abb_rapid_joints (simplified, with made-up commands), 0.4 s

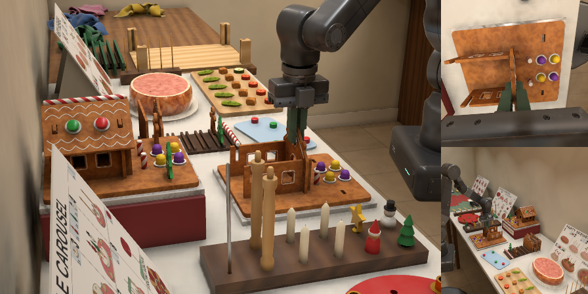R joints -33 29 100 0 50 106, 442 169 122, 0 0 -100, -96 -28 0, 6. Torso joints 435. Base. Camera 562 1266 580, 3 -91 -40, -100 -3 0
MoveAbsJ [-32.7,29.4,100.3,0.3,50.5,106.3], v10, fine, tool0;
g_MoveTo 6.0;
Set_torso [434.6];
Set_base [0.0,0.0,0.0];

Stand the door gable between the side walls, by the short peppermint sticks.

MoveAbsJ [-32.8,29.4,100.3,0.3,50.4,106.4], v10, fine, tool0;
g_MoveTo 20.0;
Set_base [-0.2,-0.2,0.0];
